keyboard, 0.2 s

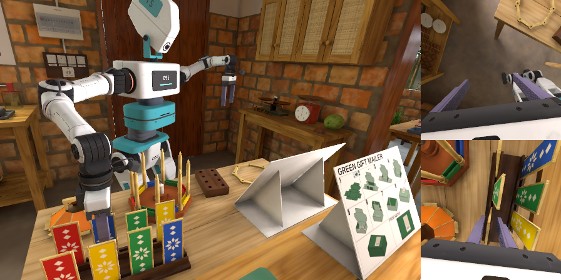R -249 448 422, 0 100 0, 41 1 -91, 34. L 124 238 1358, 0 100 0, -44 0 -90, 128. Base. Camera 538, 2 35 94, 100 -6 0

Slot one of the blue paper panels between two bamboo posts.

R> a1 f8
